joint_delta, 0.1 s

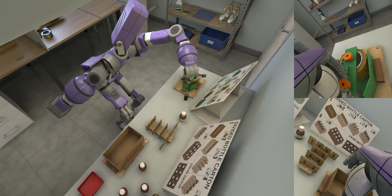R joints 150 83 -69 127 94 -98 44, 410 -306 237, 0 0 -100, 100 0 0, 96, tips 15 -12 123, 21 106 124, 4 106 125, -13 107 122. L joints 152 22 -120 79 108 -112 164, 549 196 94, 1 0 -100, 47 -88 1, 18, tips 16 -30 124, 23 -63 125, 6 -64 124, -10 -44 56. Torso joints 261. Base. Camera 794 -569 935, -38 46 -81, 80 60 -3

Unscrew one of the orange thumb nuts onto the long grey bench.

R500501500501500501500500t500500500 L512463430415617507576485t503474490i498514495m500510496r500500500 B500500500
